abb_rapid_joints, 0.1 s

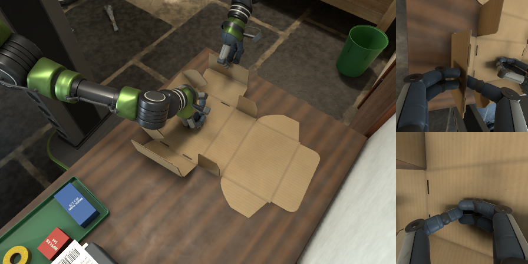R joints -17 10 75 62 -65 79, 548 57 8, 26 37 -89, 11 -93 -35, 0, tips 0 -7 127, 12 3 130, -12 1 124. L joints 16 13 86 60 -105 83, 545 214 82, 10 -32 -94, -4 -95 32, 3, tips 0 9 128, 12 -11 130, -12 -11 130. Torso joints 653. Base. Camera 799 -376 745, -27 44 -86, 85 53 1
T_ROB_R: MoveAbsJ [-17.2,9.6,74.9,62.4,-64.7,78.5], vmax, fine, tool0;
T_ROB_R: g_MoveTo 0.0;
T_ROB_R: Set_thumb [0.0,-7.2,126.9];
T_ROB_R: Set_index [11.5,3.0,130.4];
T_ROB_R: Set_middle [-11.5,0.7,124.3];
T_ROB_L: MoveAbsJ [16.5,12.8,85.5,60.1,-105.1,83.3], vmax, fine, tool0;
T_ROB_L: g_MoveTo 3.3;
T_ROB_L: Set_thumb [0.0,9.1,127.5];
T_ROB_L: Set_index [11.5,-11.2,130.0];
T_ROB_L: Set_middle [-11.5,-11.4,129.7];
Set_torso [652.9];
Set_base [0.0,0.0,0.0];

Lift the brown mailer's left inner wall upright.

T_ROB_R: MoveAbsJ [-17.0,9.6,72.1,64.9,-63.8,75.4], vmax, fine, tool0;
T_ROB_R: Set_thumb [0.0,-6.7,126.8];
T_ROB_R: Set_index [11.5,3.1,130.1];
T_ROB_R: Set_middle [-11.5,8.1,130.6];
T_ROB_L: MoveAbsJ [11.7,10.8,94.2,54.9,-103.4,88.8], vmax, fine, tool0;
T_ROB_L: g_MoveTo 0.0;
T_ROB_L: Set_thumb [0.0,1.2,122.6];
T_ROB_L: Set_index [11.5,-2.6,126.0];
T_ROB_L: Set_middle [-11.5,-3.7,125.7];
Set_torso [651.9];
Set_base [0.2,0.1,0.0];
